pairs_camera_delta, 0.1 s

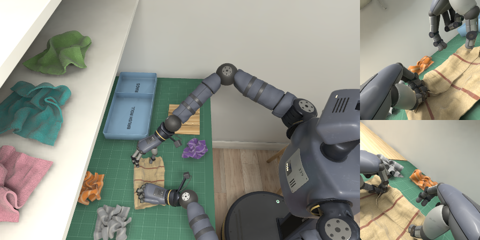R -159 189 1133, -23 81 54, -87 8 -49, 50, tips 15 14 124, 24 79 126, 6 79 126, -10 40 66, -22 39 59. L -155 314 1082, -56 41 72, 79 52 32, 0, tips 16 -42 124, 24 -54 125, 6 -53 125, -10 -41 60, -21 -40 54. Base. Camera 1840, 0 -63 -78

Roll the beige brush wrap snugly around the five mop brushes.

R: position x=-3 y=+1 z=-4 rotation rx=+0.4 ry=+0.5 rz=-0.9 grip=+2 thumb thumb_x=+0 thumb_y=-1 thumb_z=+0 index index_x=+0 index_y=+1 index_z=+0 middle middle_x=+0 middle_y=+1 middle_z=+0 ring ring_x=+0 ring_y=+0 ring_z=+0 little little_x=+1 little_y=+0 little_z=-1 | L: position x=+0 y=+1 z=+0 grip=+1 thumb thumb_x=+0 thumb_y=-2 thumb_z=-1 index index_x=-1 index_y=+1 index_z=+0 middle middle_x=+0 middle_y=+2 middle_z=-1 ring ring_x=+0 ring_y=+0 ring_z=+0 little little_x=+0 little_y=+0 little_z=+0 | base forward=+0 left=+0 turn_left=+0.0
